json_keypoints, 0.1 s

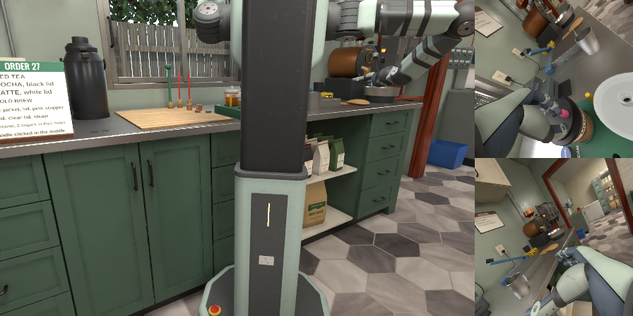R 413 -379 1092, 76 63 -17, 64 -77 0, 81, tips 13 -16 101, 18 94 102, 3 95 103, -11 95 99. L 587 101 1076, 4 -1 -100, -94 33 -4, 18, tips 13 -22 104, 19 -49 102, 5 -57 105, -8 -34 55. Base. Camera -902 2 1131, 95 12 -30, 12 -99 1
{"right": {"points": [321.9, -453.8, 1113.0, 381.2, -340.0, 1092.0, 445.2, -417.6, 1092.2], "thumb": [12.6, -15.7, 100.7], "index": [17.9, 94.3, 101.7], "middle": [3.4, 94.9, 102.8], "ring": [-10.6, 95.2, 99.3]}, "left": {"points": [581.9, 102.9, 1195.9, 568.9, 107.4, 1075.1, 604.8, 94.8, 1076.8], "thumb": [12.9, -22.3, 104.3], "index": [18.8, -49.2, 102.4], "middle": [5.2, -56.7, 105.2], "ring": [-8.1, -34.0, 55.5]}, "base": [0.0, 0.0, 0.000]}

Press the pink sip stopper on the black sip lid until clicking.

{"right": {"points": [324.1, -453.3, 1113.2, 383.3, -339.5, 1091.8, 447.2, -417.0, 1092.0], "thumb": [13.1, -15.3, 101.0], "index": [18.0, 94.9, 100.9], "middle": [3.4, 94.9, 102.7], "ring": [-10.5, 95.2, 99.2]}, "left": {"points": [581.3, 104.5, 1176.7, 560.0, 112.4, 1056.7, 603.7, 97.2, 1056.8], "thumb": [13.1, -22.1, 104.3], "index": [20.8, -66.2, 107.4], "middle": [5.2, -57.1, 105.7], "ring": [-8.1, -34.1, 55.5]}}
